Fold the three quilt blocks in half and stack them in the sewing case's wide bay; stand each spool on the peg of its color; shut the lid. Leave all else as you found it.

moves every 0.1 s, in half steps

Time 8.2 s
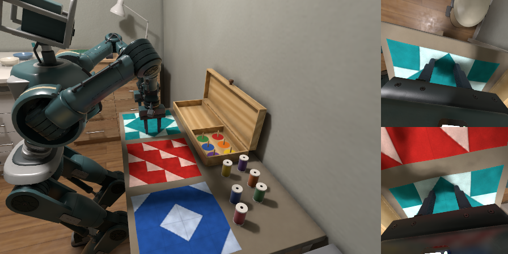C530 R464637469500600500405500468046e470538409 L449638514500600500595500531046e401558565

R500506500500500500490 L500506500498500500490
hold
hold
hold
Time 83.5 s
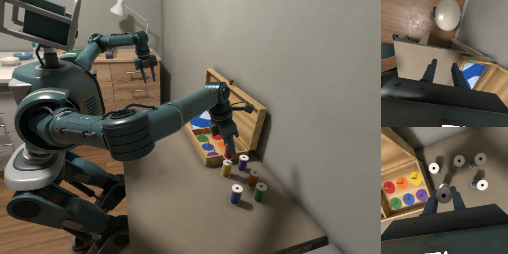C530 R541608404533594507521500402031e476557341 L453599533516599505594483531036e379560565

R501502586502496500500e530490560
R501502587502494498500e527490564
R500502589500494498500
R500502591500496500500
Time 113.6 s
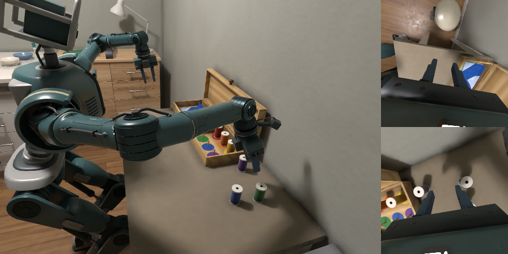C530 R559614389534594506517500402052e479562343 L453599533516599505594483531036e379560565

R520508436
R516510444498504500500
R512512455
R509516473
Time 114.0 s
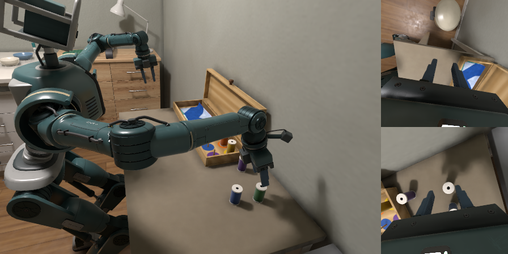C530 R563616377534594505515500401052e478564340 L453599533516599505594483531036e379560565

R506520491
R504526499
R504528499
R504526499
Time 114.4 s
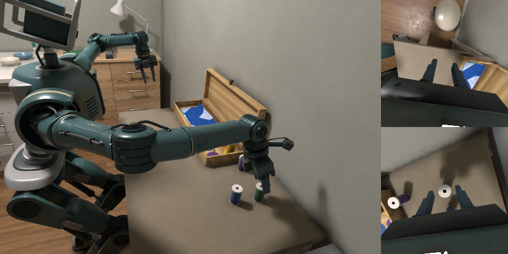C530 R564621376534594505515500401052e478566340 L453599533516599505594483531036e379560565

R502526500
R500526502
R500526502
R500524500
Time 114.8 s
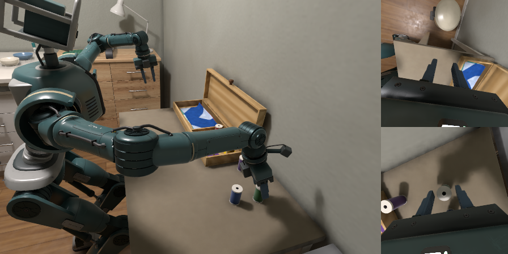C530 R564627376534594505515500401052e479568340 L453599533516599505594483531036e379560565

R500518500
R500510500
hold
hold
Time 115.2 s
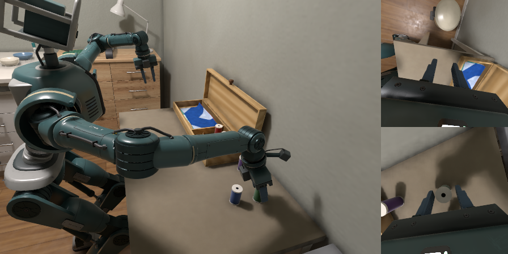C530 R564630376534594505515500401052e479569340 L453599533516599505594483531036e379560565

R500498500500500500495
hold
R500500500500500500495
hold
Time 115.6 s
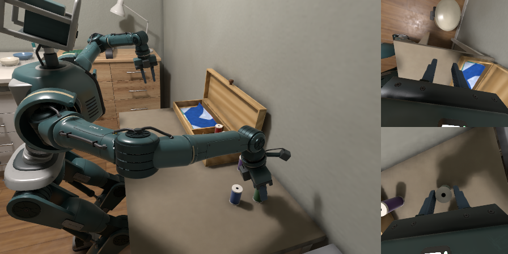C530 R564629376534594505515500401042e479569340 L453599533516599505594483531036e379560565

R500500500500500500495
hold
R500500500500500500495
hold
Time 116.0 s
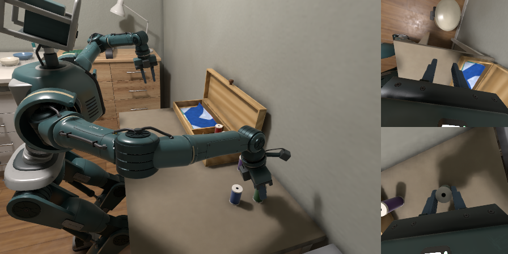C530 R564629376534594505515500401033e479569340 L453599533516599505594483531036e379560565

R500500500500500500495
hold
R500500500500500500495
R500500500500500500504
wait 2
R500486502
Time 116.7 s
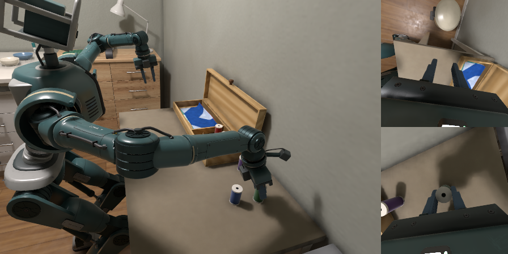C530 R564629376534594505515500401032e479569340 L453599533516599505594483531036e379560565

R500470502
R500454502
R500446500
R500442502
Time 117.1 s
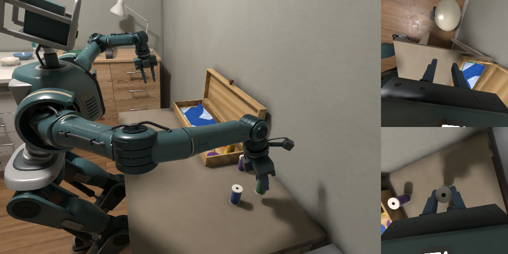C530 R564619376534594505515500401032e478567340 L453599533516599505594483531036e379560565

R500442502e499472506
R500448502
R499458504
R490474521500498500500
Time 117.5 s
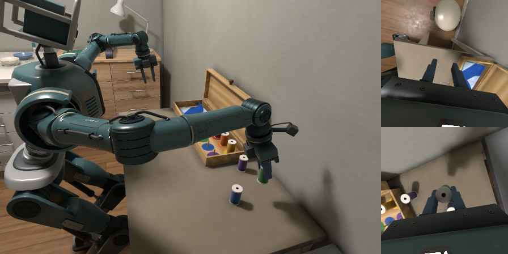C530 R564610377534594505515500401032e478562341 L453599533516599505594483531036e379560565

R480486541500496500500
R469492559500492500500
R463494571502490500500
R459494580502488500500
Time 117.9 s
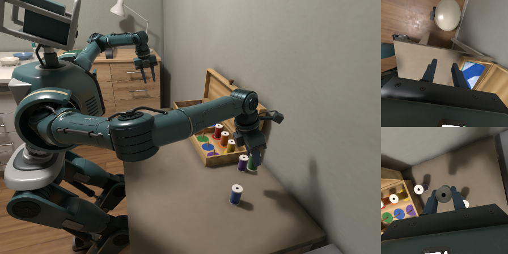C530 R558608388534594507520500402032e478560342 L453599533516599505594483531036e379560565

R458494586500488500500
R455496590500488500500e508482524
R455496590500488500500
R456496586500490500500
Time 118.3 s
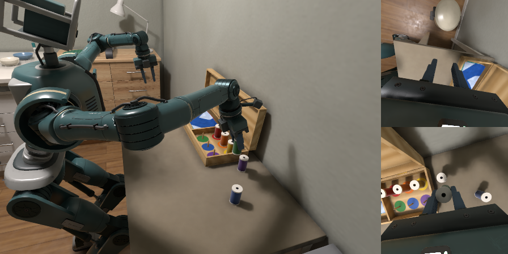C530 R547606409533594510529499404032e480557347 L453599533516599505594483531036e379560565

R459498580502494500500
R462500575
R463500571
R463500569
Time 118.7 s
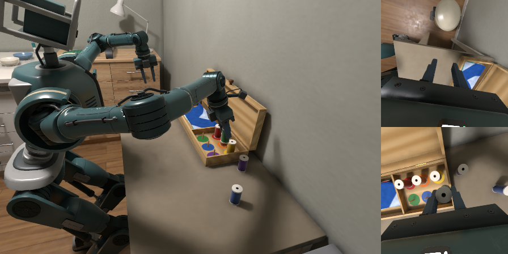C530 R540606423533594511531500405032e482555354 L453599533516599505594483531036e379560565

R463502571500498500500e508484544
R465504571
R465502569
R466502567
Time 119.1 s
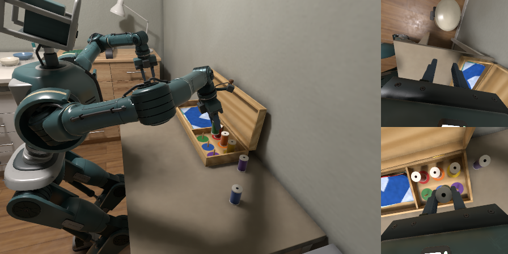C530 R531607440533594511531500405032e484552364 L453599533516599505594483531036e379560565

R466502565
R469504559
R472504554
R477504547
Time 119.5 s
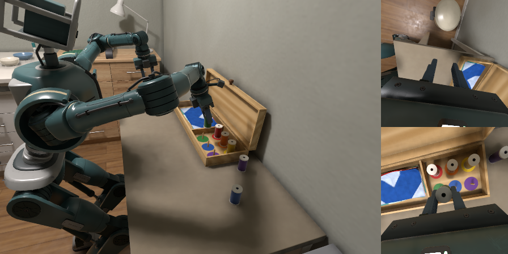C530 R525608453533594510531500405032e485551374 L453599533516599505594483531036e379560565

R481504539
R487512526
R492520513e500498512
R497526508e501504506
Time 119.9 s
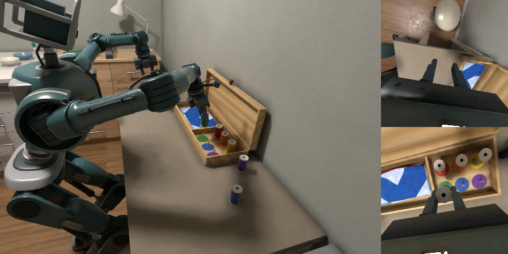C530 R522611458533594511531500405032e486551379 L453599533516599505594483531036e379560565

R497528506e503510505
R497528504
R497520504
R498512502
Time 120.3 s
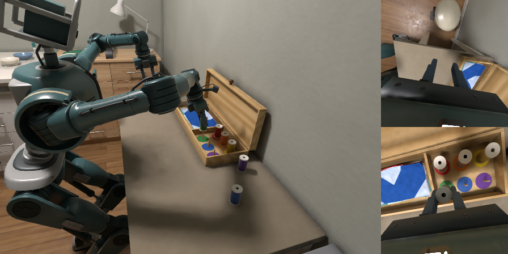C530 R522616459533594511531500405032e486553380 L453599533516599505594483531036e379560565

R500504500
hold
hold
R502502500
R502504498
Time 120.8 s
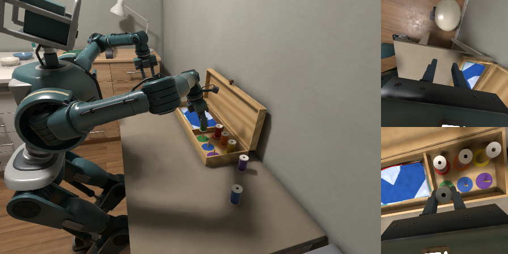C530 R522617458533594511531500405032e487554380 L453599533516599505594483531036e379560565

R503506496
R503508496
R500510498
R500512500
